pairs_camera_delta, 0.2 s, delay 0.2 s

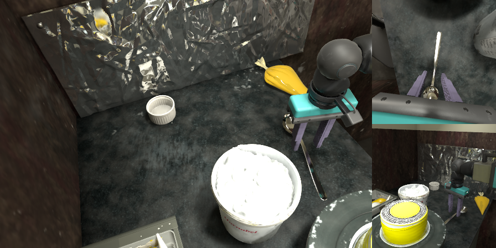R 311 49 717, 11 63 77, -99 13 4, 47. Camera 646, -12 -65 -75

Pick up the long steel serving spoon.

position x=+1 y=+8 z=+6 rotation rx=-0.3 ry=+0.0 rz=-0.5
